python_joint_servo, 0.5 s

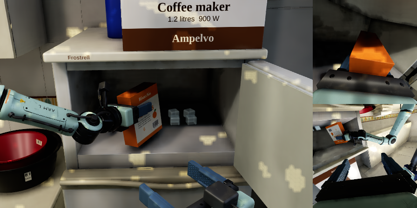R joints 97 14 71 89 60 107 -107, 302 -277 167, 12 99 7, -99 12 0, 94. L joints -53 23 -34 100 -129 41 -46, 578 98 126, 98 19 -6, 19 -98 9, 54. Torso joints 321. Camera -8 -548 455, 67 66 -35, 70 -72 -1
right.servo_j([1.688, 0.239, 1.242, 1.552, 1.044, 1.869, -1.862])
right.gripper.move(0.094)
left.servo_j([-0.922, 0.401, -0.587, 1.745, -2.243, 0.721, -0.802])
left.gripper.move(0.054)
torso.move(0.321)

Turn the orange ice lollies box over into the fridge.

right.servo_j([1.689, 0.239, 1.243, 1.553, 1.044, 1.870, -1.864])
left.servo_j([-0.843, 0.428, -0.609, 1.683, -2.328, 0.626, -0.814])
left.gripper.move(0.052)
